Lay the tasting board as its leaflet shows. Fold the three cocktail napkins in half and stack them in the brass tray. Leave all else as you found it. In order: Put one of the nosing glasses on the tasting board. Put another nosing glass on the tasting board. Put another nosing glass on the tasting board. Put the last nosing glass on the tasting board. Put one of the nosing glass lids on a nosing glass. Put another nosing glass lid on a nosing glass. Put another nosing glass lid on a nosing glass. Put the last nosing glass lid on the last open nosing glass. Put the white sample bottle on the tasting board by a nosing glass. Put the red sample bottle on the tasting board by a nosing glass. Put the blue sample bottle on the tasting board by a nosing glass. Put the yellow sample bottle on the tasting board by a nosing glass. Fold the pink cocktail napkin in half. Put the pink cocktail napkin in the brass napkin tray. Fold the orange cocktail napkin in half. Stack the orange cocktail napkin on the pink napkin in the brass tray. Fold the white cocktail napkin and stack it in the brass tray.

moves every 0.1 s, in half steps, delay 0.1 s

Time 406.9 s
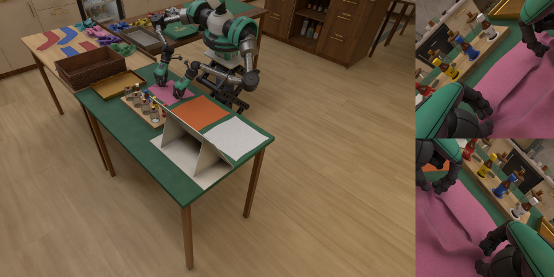C544 R433735629500600499454499411007t516537624i523555626m506562626r490540566l479539560e417675733 L461737596498600500588501548006t516461622i524440626m506439624r490457556l478458551e564699580

Rt499504500i500494499m500500499
Ri500495499 Lt499498499i499508498m500502499
Rt499501499i500498499m500498499 Lt499497499
Rt499505498i499496498m500496499r500500499l500500499
Rt500509497i498494498m500494499r500500497l501500497 Lm500502500
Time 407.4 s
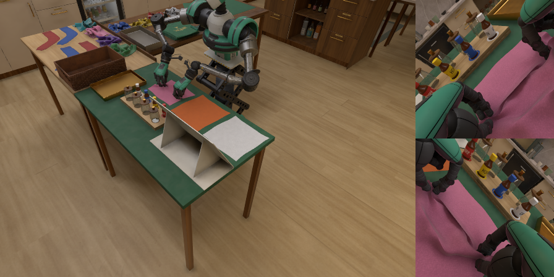C544 R433735630500600499454499411003t516538624i524552626m506560625r490540566l479539560e417675733 L461737596499600500588501547003t516460622i524444625m506440624r490457556l478458551e564699580

Rt500510497
Rr500500497
Ri498494498m500497499r500500497l501500497
Rt500510497 Lm500503499
Rt501515495i498491497m500495498r500500497 Lt501492497i498507497m500505498r500500501
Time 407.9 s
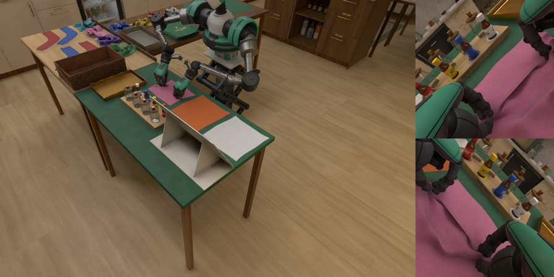C544 R433735630500600499454499411000t516538624i524551626m506556624r490540561l479539556e417675733 L461737596499600500588501547003t516460622i524444625m506440624r490457556l478458551e564699580

R498508504t503526489i496486494m499490495r500501498l500501498 L502506501t502482492i497513495m500510496l501501501
R498506504t504534483i494482491m499486493r500501498 Lt503474487i497517493m499514494
R499504502i494481491r500501498l500501498 L502504501i497516493
Rt504534482 Li496516493r499500499l500500499
Rr499501498l500501498 L502504501t503475488i495516493m500511495
